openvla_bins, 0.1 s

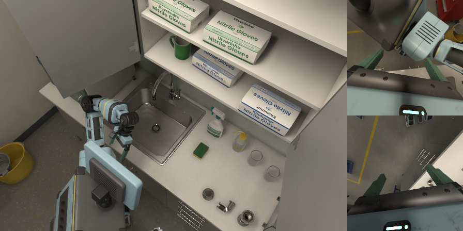R -59 548 1118, 0 51 86, -14 -85 50, 110. L -296 179 1415, -40 77 49, -58 -63 52, 110. Camera 2547, 1 -51 -86

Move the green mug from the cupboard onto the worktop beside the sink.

128 128 128 128 128 128 255 121 126 129 122 115 131 255
